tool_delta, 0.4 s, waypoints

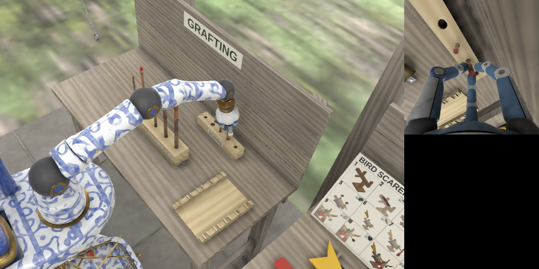R 160 1191 991, 16 98 12, 92 -11 -38, 15, tips 0 -16 146, 13 7 147, -14 8 147. Base. Camera 2067, 3 78 63, 100 -4 0

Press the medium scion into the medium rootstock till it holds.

R500500500500500500485t500506499i491495498m507496498 B500500500
